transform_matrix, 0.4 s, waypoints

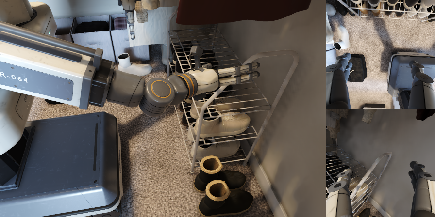R 657 -129 698, 87 47 -16, 49 -76 42, 126, tips 0 -75 146, 12 74 147, -12 74 147. L 418 373 584, 0 0 -100, 0 -100 0, 126, tips 0 75 145, 12 -74 147, -12 -74 147. Camera 408 -585 1069, 10 67 -73, 99 -16 -1
right matrix: -0.079 0.492 0.867 0.657 0.441 -0.763 0.473 -0.129 0.894 0.420 -0.157 0.698; gripper: 0.126; thumb: 0.000 -0.075 0.146; index: 0.012 0.074 0.147; middle: -0.012 0.074 0.147
left matrix: 1.000 0.000 -0.005 0.418 0.000 -1.000 -0.003 0.373 -0.005 0.003 -1.000 0.584; gripper: 0.126; thumb: 0.000 0.075 0.145; index: 0.012 -0.074 0.147; middle: -0.012 -0.074 0.147

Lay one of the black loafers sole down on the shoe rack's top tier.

right matrix: -0.022 0.391 0.920 0.658 0.447 -0.820 0.359 -0.208 0.894 0.419 -0.157 0.694
left matrix: 1.000 0.000 -0.004 0.417 0.000 -1.000 -0.002 0.373 -0.004 0.002 -1.000 0.579
